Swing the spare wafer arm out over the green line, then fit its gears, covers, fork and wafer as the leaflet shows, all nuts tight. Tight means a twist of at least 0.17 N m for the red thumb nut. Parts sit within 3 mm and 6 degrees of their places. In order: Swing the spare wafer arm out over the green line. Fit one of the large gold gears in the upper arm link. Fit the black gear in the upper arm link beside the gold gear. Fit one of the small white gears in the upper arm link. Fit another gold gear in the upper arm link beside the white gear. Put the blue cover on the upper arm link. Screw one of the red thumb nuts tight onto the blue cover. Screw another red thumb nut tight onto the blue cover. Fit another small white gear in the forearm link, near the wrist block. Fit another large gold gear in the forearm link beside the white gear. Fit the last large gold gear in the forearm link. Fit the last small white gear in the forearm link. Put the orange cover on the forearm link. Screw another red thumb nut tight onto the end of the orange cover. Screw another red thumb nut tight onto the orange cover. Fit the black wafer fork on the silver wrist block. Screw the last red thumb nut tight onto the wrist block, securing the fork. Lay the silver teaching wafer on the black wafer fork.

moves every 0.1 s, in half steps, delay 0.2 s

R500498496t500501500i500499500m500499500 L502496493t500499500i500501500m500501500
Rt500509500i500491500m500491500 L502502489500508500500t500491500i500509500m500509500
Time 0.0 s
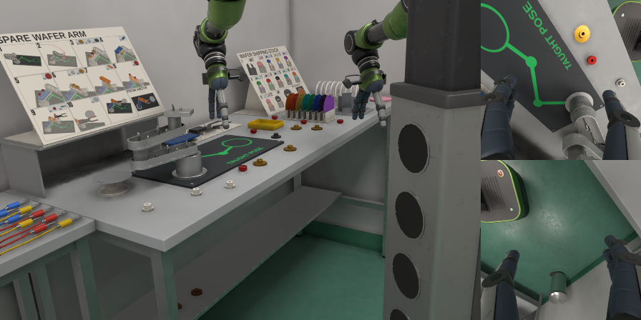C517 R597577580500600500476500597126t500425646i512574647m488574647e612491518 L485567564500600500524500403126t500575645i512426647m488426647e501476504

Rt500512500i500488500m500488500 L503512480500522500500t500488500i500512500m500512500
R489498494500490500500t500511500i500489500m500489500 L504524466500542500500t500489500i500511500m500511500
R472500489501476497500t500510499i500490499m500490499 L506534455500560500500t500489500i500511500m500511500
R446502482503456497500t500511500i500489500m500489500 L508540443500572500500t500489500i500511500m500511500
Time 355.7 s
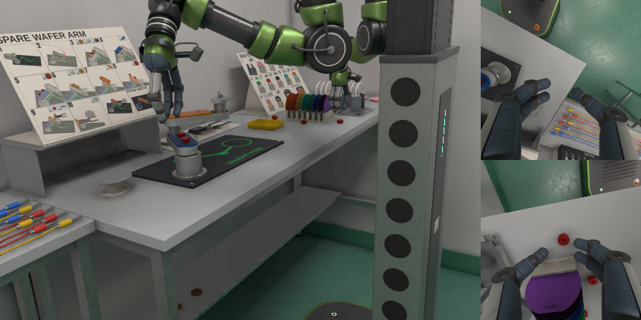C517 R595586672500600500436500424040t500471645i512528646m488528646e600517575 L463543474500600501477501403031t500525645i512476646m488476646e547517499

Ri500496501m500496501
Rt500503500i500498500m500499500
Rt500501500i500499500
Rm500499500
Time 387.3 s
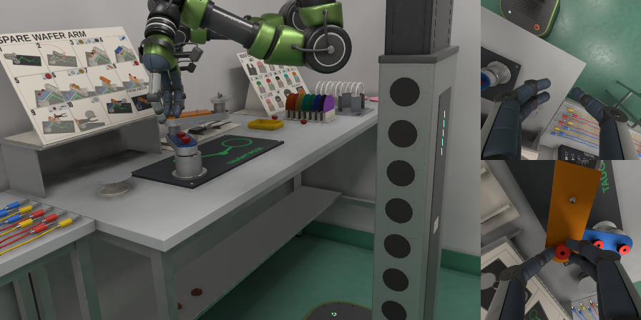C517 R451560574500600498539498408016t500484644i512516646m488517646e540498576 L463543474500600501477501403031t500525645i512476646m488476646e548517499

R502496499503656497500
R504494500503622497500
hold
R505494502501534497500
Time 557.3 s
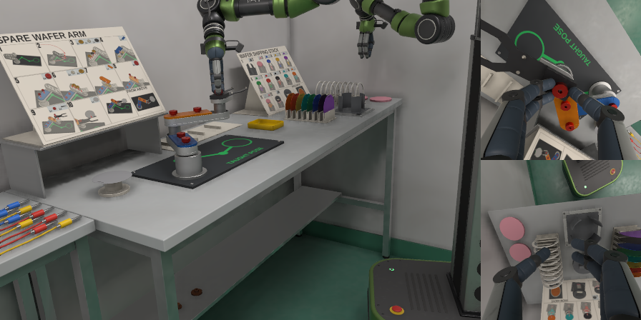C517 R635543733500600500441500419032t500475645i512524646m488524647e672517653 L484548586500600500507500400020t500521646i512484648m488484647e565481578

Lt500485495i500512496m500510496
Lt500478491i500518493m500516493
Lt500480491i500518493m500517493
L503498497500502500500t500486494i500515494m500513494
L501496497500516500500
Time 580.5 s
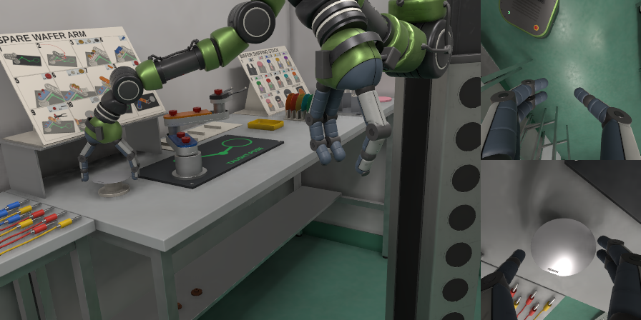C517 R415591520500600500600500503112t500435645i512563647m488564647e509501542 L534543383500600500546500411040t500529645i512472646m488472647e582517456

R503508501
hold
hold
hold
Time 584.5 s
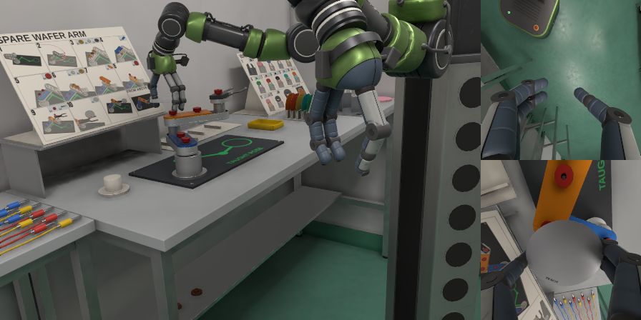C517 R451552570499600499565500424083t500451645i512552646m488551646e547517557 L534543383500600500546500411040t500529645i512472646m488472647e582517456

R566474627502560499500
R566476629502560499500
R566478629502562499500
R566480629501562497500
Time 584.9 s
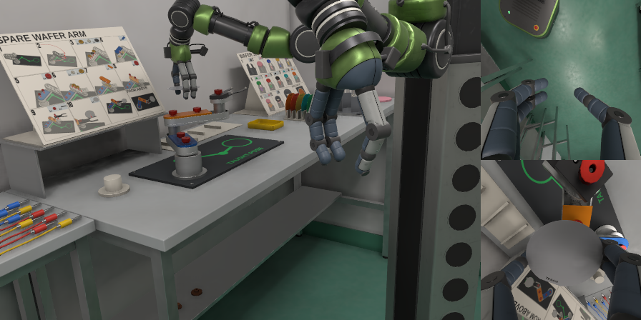C517 R461548589499600499537499407083t500451645i512552646m488551646e549517559 L533543383500600500546500411040t500529645i512472646m488472647e582517456

R566480629501562497500
R566480629501560497500
R567480631502560499500
R568480628502560499500
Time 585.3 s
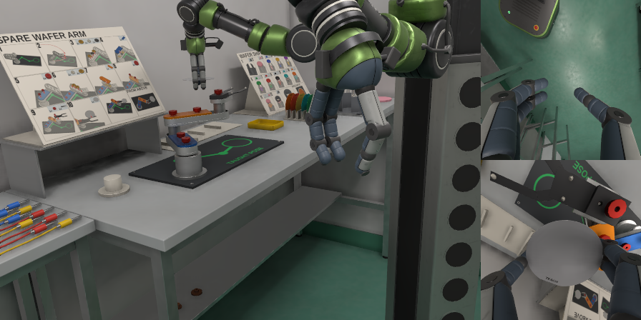C517 R471545610500600499504499400083t500451645i512552646m488551646e547517563 L534542383500600500546500411040t500529645i512472646m488472647e582517456

R568480628500560500500
R566482622499558498500
R561482616502554499500
R552486598502546499500
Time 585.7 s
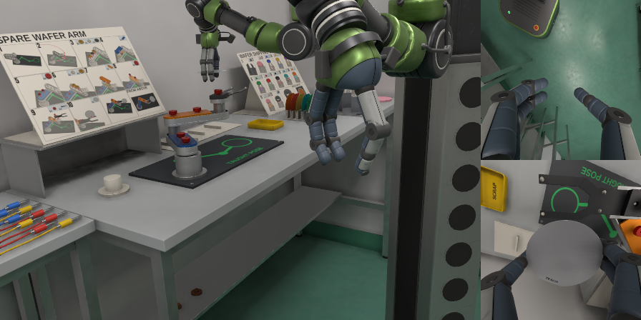C517 R481542630499600499472499404083t500451645i512552646m488551646e543515570 L533542383500600500546500411040t500529645i512472646m488472647e582517456

R543488578502538499500
R533490558502528499500
R525492542502520499500
R517494528500514500500
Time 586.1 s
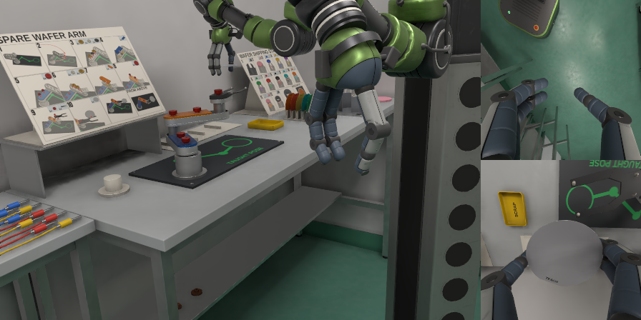C517 R489540645499600499449499414083t500451645i512552646m488551646e540513577 L533542383500600500546500411040t500529645i512472646m488472647e582517456

hold
hold
R504498500502500499500
hold
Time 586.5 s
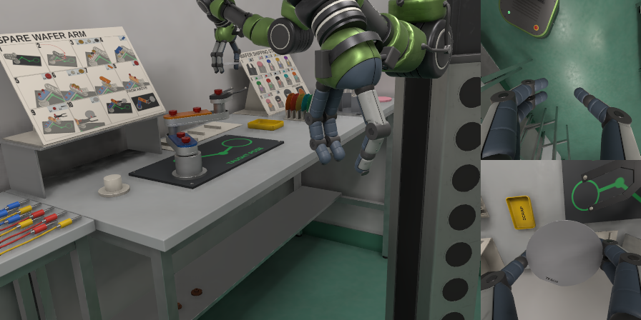C517 R491539650499600499442499418083t500451645i512552646m488551646e539513579 L533542383500600500546500411040t500529645i512472646m488472647e582517456

hold
hold
hold
R501498497
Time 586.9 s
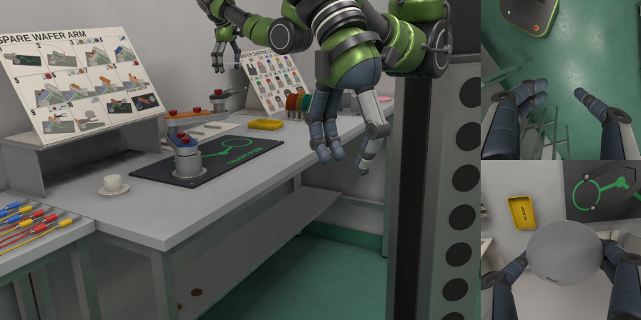C517 R491539650500600500443500418083t500451645i512552646m488551646e539513579 L533542383500600500546500411040t500529645i512472646m488472647e582517456

hold
hold
R501498497
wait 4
B502505502
B506514504
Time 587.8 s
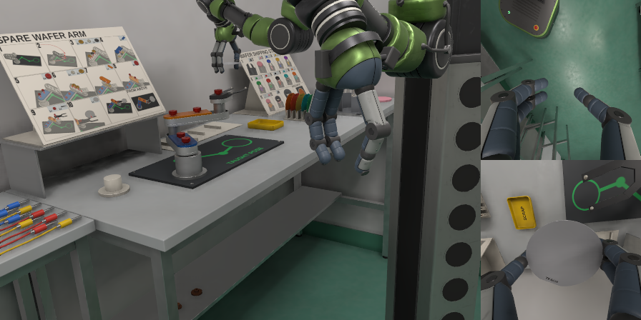C517 R491539650500600500443500418083t500451645i512552646m488551646e539513579 L533542383500600500546500411040t500529645i512472646m488472647e582517456

B511525507
R499492487500500500500 B515534510
B518543513
B521550515
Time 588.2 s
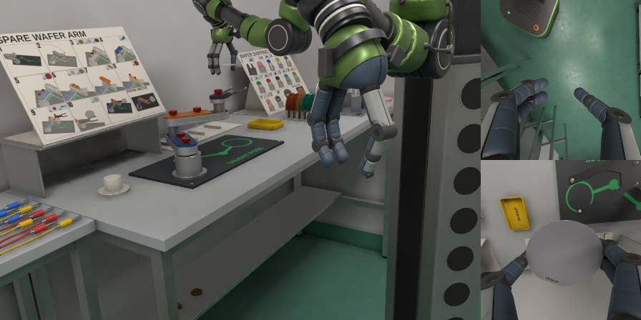C517 R485539639499600499444499417083t500451645i512552646m488551646e534513568 L533542373500600499548500412040t500529645i512472646m488472647e579517446

R501498497 B523555516
B525559517
B526562518
B526562519
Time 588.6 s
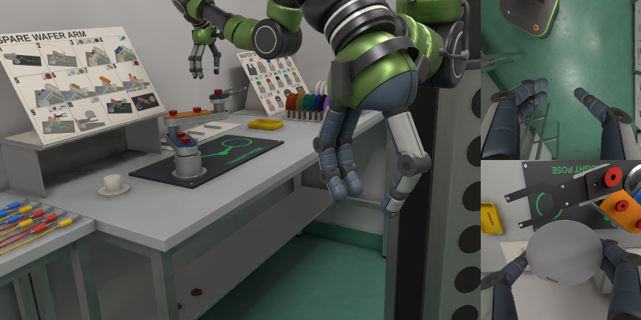C517 R471539609500600499448499415083t500451645i512552646m488551646e524513541 L532543346500600500552500414040t500529645i512472646m488472647e575517422

B526561519
B525558518
B523554516
B520548514
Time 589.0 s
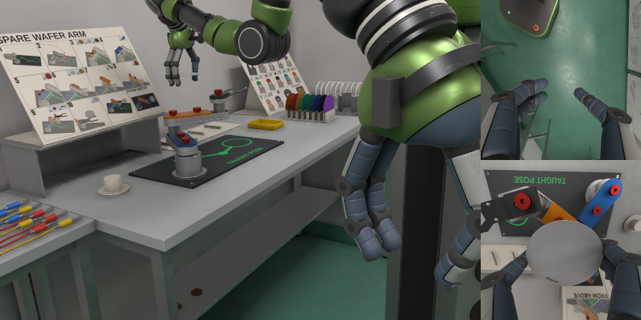C517 R458539575500600499453499412083t500451645i512552646m488551646e514513511 L532543316500600500556500417040t500529645i512472646m488472647e572517395

B517540512
B513531510
B509522507
B505512503
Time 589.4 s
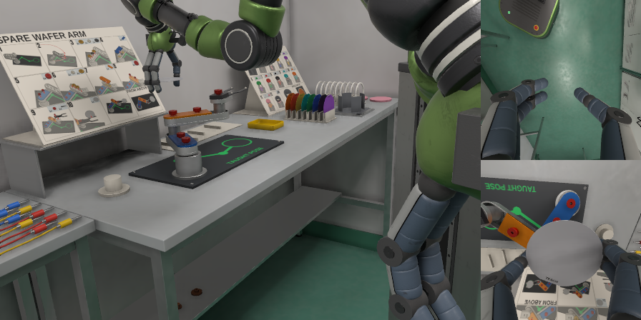C517 R450538551500600500456500410083t500451645i512552646m488551646e508513490 L534543295500600500559500420040t500529645i512472646m488472647e570517376

hold
hold
hold
hold
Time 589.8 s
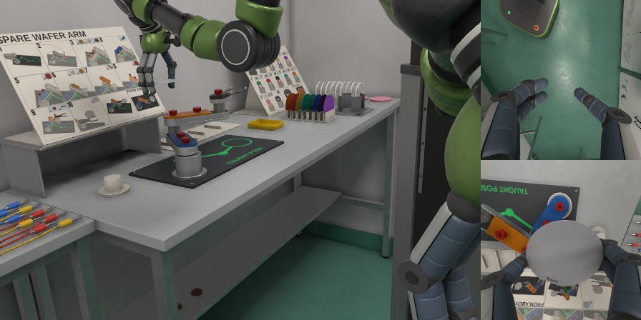C517 R449539548500600499457499410083t500451645i512552646m488551646e507513486 L534542292500600500560500420040t500529645i512472646m488472647e570517373

hold
hold
hold
hold
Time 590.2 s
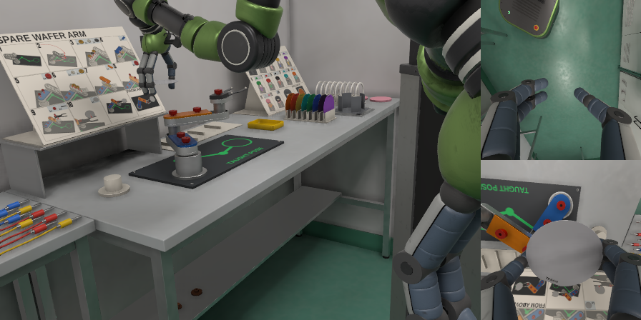C517 R448539548500600499457499410083t500451645i512552646m488551646e507513486 L534542292500600500560500420040t500529645i512472646m488472647e570517373

hold
hold
hold
hold
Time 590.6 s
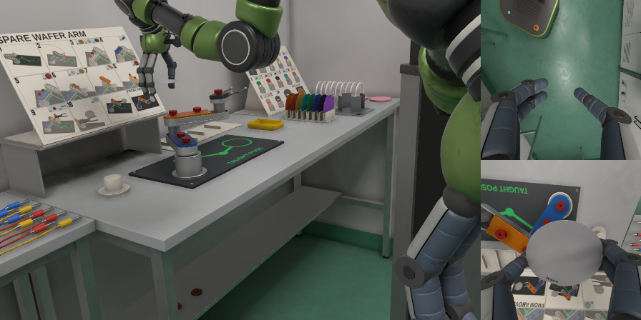C517 R449539548500600499457499410083t500451645i512552646m488551646e507513486 L534542292500600500560500420040t500529645i512472646m488472647e570517373

hold
R517496517500508500500
R532494539500518500500
R552492568500532500500
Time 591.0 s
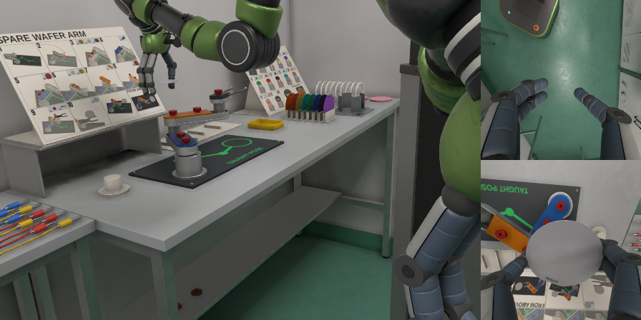C517 R449539549500600499456499410083t500451645i512552646m488551646e507513486 L534542292500600500560500420040t500529645i512472646m488472647e570517373

R566492588500542500500
R578492603500548500500
R583490612502550499500
R587492615502550499500
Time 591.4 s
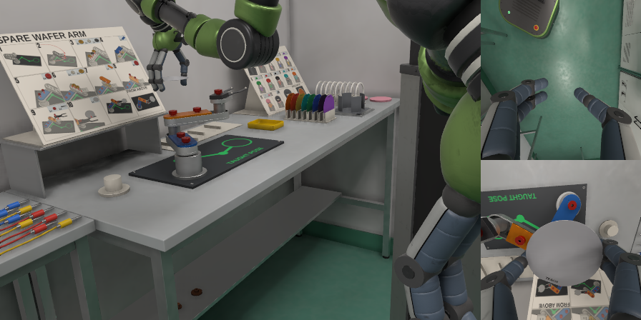C517 R457538561499600499439499421083t500451645i512552646m488551646e507511492 L534542292500600500560500420040t500529645i512472646m488472647e570517373

R587494617502550499500
R588498618502548499500
R588500618502546499500
R588504618502546499500
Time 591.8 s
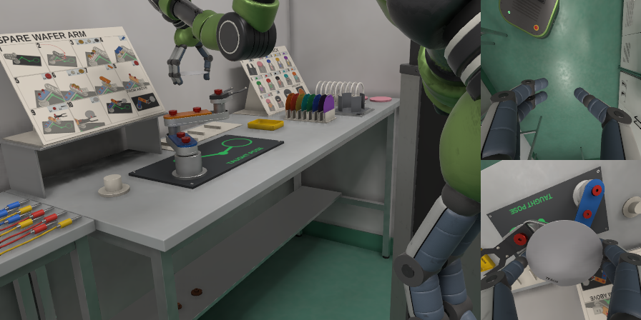C517 R470537580499600500420499440083t500451645i512552646m488551646e506507504 L534542292500600500560500420040t500529645i512472646m488472647e570517372

R588510618500546500500
R587514617500546500500
R583518612502544499500
R573520596502538499500
